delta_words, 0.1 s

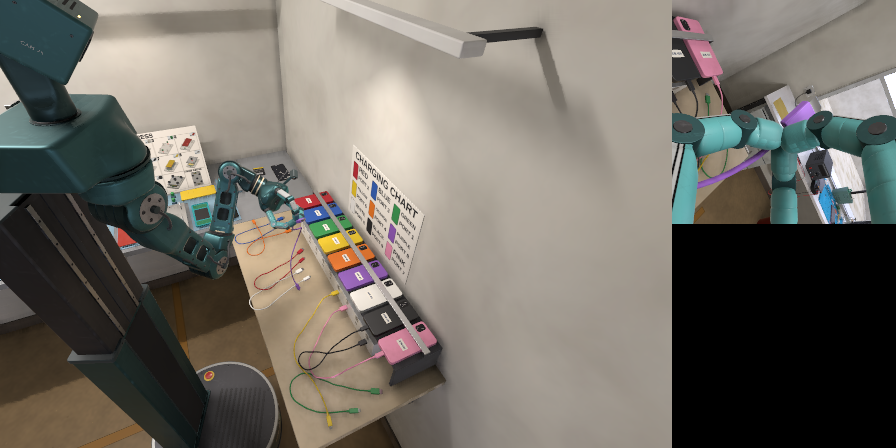R -86 610 689, 69 21 -70, -54 -49 -68, 0, tips 0 -9 137, 5 3 135, -8 5 137. Base. Camera 1016, 2 67 75, 100 -3 0

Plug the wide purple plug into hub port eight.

R right 3 down 44 near 20 tipaway 5 tipleft 5t500512491i488493489m516491486 B500500500
